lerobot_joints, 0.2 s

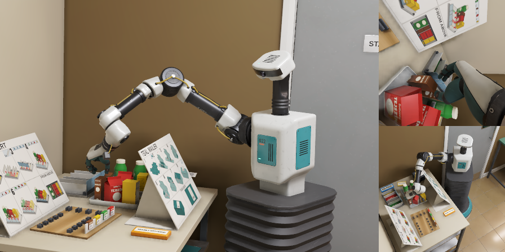R joints -35 139 81 -91 65 -113, 441 -548 984, -44 -29 -85, 55 -83 0, 34, tips 15 22 124, 24 71 125, 6 71 125, -10 40 66, -21 39 59. Torso joints 286. Base. Camera 1615 1119 1470, -70 -70 -14, -71 70 5
{"j1.pos": -35.2, "j2.pos": 139.4, "j3.pos": 81.1, "j4.pos": -90.7, "j5.pos": 64.7, "j6.pos": -113.5, "grip.pos": 35, "thumb_x.pos": 14.6, "thumb_y.pos": 22.1, "thumb_z.pos": 124.5, "index_x.pos": 24.2, "index_y.pos": 70.8, "index_z.pos": 125.3, "middle_x.pos": 6.3, "middle_y.pos": 71.2, "middle_z.pos": 125.0, "ring_x.pos": -9.8, "ring_y.pos": 39.9, "ring_z.pos": 66.2, "little_x.pos": -21.1, "little_y.pos": 39.5, "little_z.pos": 59.1, "t1.pos": 285.6, "forward.pos": 0.0, "left.pos": 0.0, "turn_left.pos": 0.0}

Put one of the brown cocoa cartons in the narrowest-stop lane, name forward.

{"j1.pos": -37.8, "j2.pos": 139.6, "j3.pos": 80.8, "j4.pos": -91.0, "j5.pos": 63.2, "j6.pos": -111.7, "grip.pos": 35, "thumb_x.pos": 14.7, "thumb_y.pos": 22.2, "thumb_z.pos": 124.5, "index_x.pos": 24.4, "index_y.pos": 70.8, "index_z.pos": 125.0, "middle_x.pos": 6.3, "middle_y.pos": 71.3, "middle_z.pos": 125.1, "ring_x.pos": -9.8, "ring_y.pos": 39.8, "ring_z.pos": 66.2, "little_x.pos": -20.9, "little_y.pos": 39.5, "little_z.pos": 59.1, "t1.pos": 285.6, "forward.pos": 0.1, "left.pos": 0.1, "turn_left.pos": 0.0}
